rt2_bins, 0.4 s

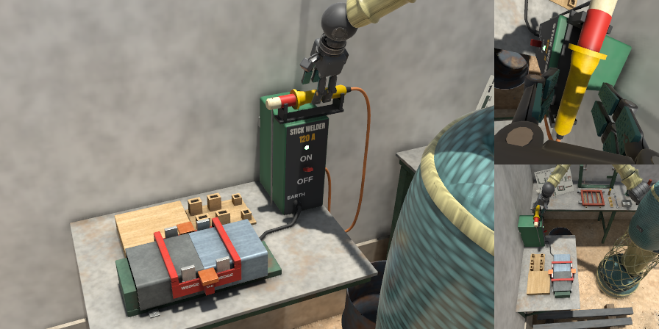R 757 -545 384, 37 -19 -91, 82 -40 42, 60. Base. Camera -63 582 1049, 58 -61 -55, -73 -69 -1

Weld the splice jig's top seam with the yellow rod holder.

0 139 124 101 128 128 128 118 128 128 128
